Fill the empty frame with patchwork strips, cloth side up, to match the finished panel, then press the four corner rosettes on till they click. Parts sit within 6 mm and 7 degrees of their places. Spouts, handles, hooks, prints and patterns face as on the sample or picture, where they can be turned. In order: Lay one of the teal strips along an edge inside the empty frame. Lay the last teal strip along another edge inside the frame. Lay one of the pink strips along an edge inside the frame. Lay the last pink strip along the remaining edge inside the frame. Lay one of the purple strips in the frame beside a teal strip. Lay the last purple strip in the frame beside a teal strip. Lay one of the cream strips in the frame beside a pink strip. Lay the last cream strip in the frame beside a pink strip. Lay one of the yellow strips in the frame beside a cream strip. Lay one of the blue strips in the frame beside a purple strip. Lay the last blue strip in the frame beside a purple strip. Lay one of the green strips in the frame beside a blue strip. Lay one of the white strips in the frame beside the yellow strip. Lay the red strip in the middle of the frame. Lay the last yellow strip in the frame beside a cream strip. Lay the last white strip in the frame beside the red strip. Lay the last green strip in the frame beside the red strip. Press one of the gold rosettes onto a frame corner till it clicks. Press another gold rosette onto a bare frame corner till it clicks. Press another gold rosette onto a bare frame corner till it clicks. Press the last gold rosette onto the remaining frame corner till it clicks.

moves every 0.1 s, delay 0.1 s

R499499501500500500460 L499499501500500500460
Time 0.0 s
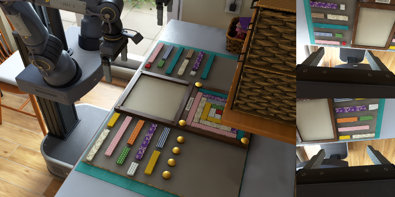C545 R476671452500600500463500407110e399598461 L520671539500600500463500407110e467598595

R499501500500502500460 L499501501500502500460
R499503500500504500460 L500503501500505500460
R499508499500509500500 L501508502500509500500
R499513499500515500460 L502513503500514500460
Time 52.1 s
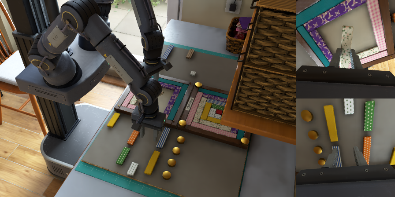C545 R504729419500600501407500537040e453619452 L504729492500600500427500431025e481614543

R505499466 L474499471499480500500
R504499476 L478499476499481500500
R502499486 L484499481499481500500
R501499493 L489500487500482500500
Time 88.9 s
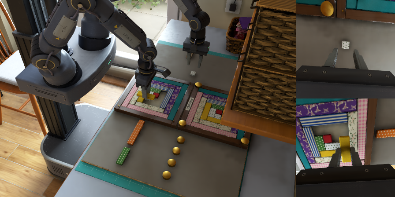C545 R501731482496600501463500407024e455612471 L556733534500600500407500537040e510628577

R511512495502500505500 L499518499
R507510497502500503500 L499517499500499499500
R503509498 L499514500
R501508499500500500500 L498511500500500500500
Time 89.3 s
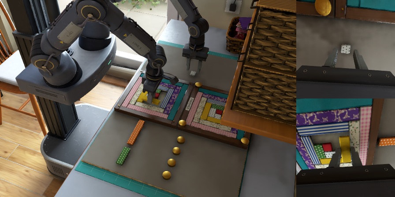C545 R505736481491600504463500407024e461618469 L556740533500600500407500536040e512631576

R502504499 L499507500
R503502498499500498500 L500503500
R501503498498500495500
R499504499497500493500
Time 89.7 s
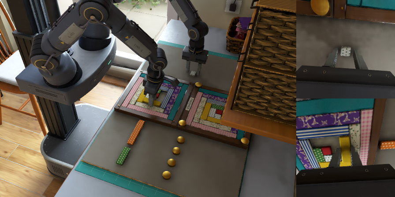C545 R506738480494600502463500407024e461618470 L556742533500600500407500536040e513633575

R497503500498500494500
R496501499499500497500
hold
R498500499499500500500
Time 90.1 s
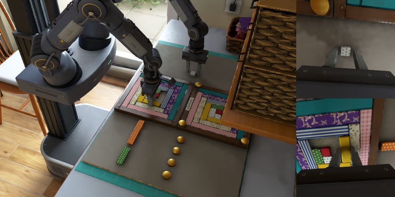C545 R506739480500600501463501407024e460617471 L556742534500600500407500536040e513633575

hold
hold
R498500499500500500516 L499499500500500500460
hold
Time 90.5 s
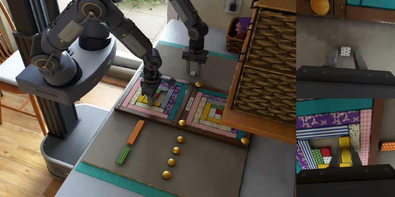C545 R506739480500600500463500407024e460617471 L556742534500600500407500536040e513633575

hold
hold
hold
hold
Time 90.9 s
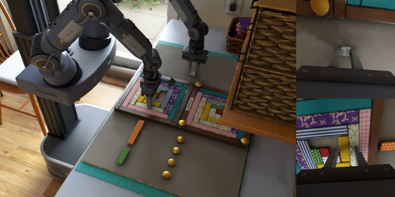C545 R506739480500600500463500407040e460617471 L556742533500600500407500536025e513633575

R499498500500501500500 L498499500500499500500
R498496499500503500500 L497496499500497500500
R497491496500507500500 L496491497500493500500
R496484492500513500500 L493483495500487500500
R494479487500517500500 L488476491500483500500
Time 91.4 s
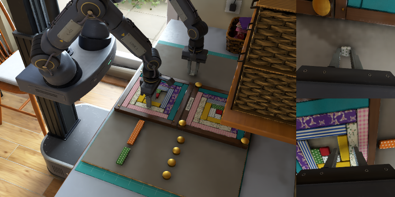C545 R505737479500600500456500410040e458614471 L555740533500600500404500529024e511630575

R491479481500519500500 L482473487500481500500
R488483475500520500500 L478476484500480500500
R486490470500520500500 L474484480500480500500
R485495466500520500500 L470491477500480500500
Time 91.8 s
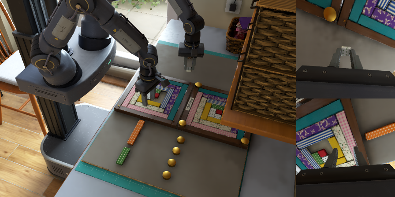C545 R501729470500600500433500426040e450609468 L547730527500600500400500501024e504622571

R484498463500520500500 L468496475500480500500
R483499462500520500500 L467499475500480500500
R483500462500519500500 L467500476500481500500
R484500461500520500500 L466499475500480500500
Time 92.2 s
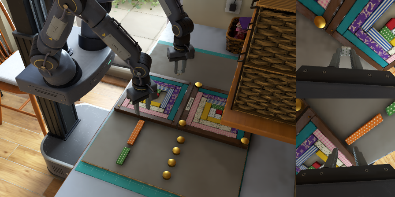C545 R495728454500600500414500449040e446608463 L534729516500600500404500472024e497617562

R484500462499520500500 L467499475500480500500
R483499462499520500500 L467500475500480500500
R483499462500520500500 L466500475500480500500
R483499462500520500500 L467499475499480500500
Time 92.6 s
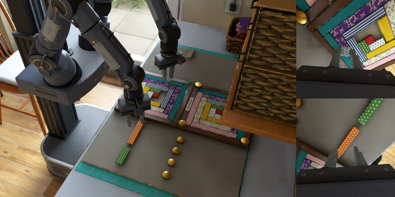C545 R488729438500600500403500476040e443609457 L520729505501600501416501445024e490615552

R484499464500520500500 L468499476499480500500
R485499466500520500500 L470499478500480501500
R487499470500520500500 L473499481500480501500
R489499476499519500500 L478500485500480500500
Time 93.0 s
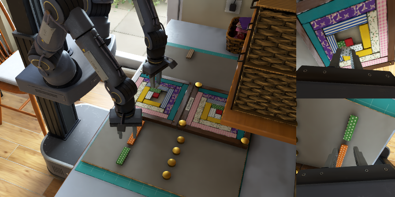C545 R482729422500600501400500506040e441610453 L507729495500600500436500423024e481614543

R492499483499519500500 L484500489500481500500
R494499488500517500500 L489499492499483500500
R496499493500512500500 L493499496499487500500
R498499497500508500500 L496499498500492500500
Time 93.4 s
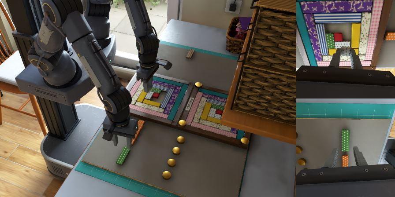C545 R479729414500600500405500532040e442611452 L501729490500600500459500409024e476614539

L498499500500497500500
hold
R499499501
hold
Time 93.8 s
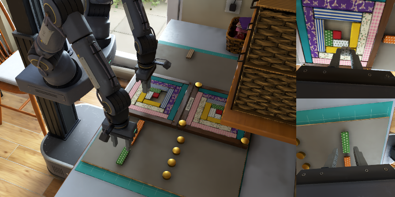C545 R478729414500600500407500536040e442611452 L500729490500600500463500407024e476614539

R499501501 L501501500
R500505501 L505504499
R500509502 L510508498
R500513502 L516512496
R500516502 L518514495
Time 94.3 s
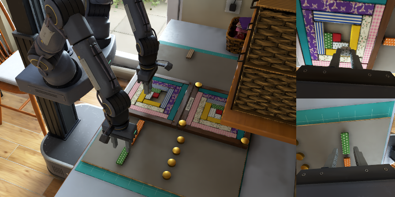C545 R479732414500600500407500536040e444613450 L503731489500600500463500407024e479617537

R500518502 L513512496
R500517501 L507510499
R499514501 L502509500
R499511501 L500509501
